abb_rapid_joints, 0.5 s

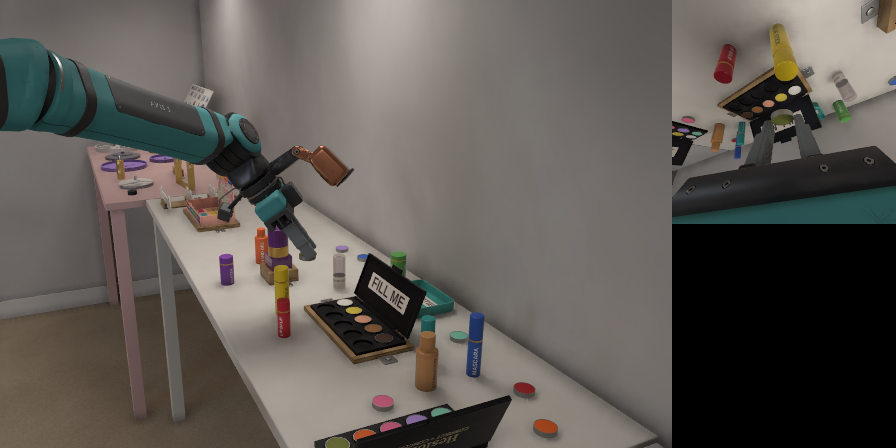R joints -19 2 107 -35 57 75, 727 114 133, 44 -36 -82, 64 77 0, 29. Camera 79 -654 492, 65 70 -30, 73 -68 0
MoveAbsJ [-19.0,1.9,106.8,-35.4,57.1,74.9], vmax, fine, tool0;
g_MoveTo 29.0;

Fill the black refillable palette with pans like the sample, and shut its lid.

MoveAbsJ [-5.2,-2.7,116.0,-28.5,39.8,50.1], vmax, fine, tool0;
g_MoveTo 27.0;
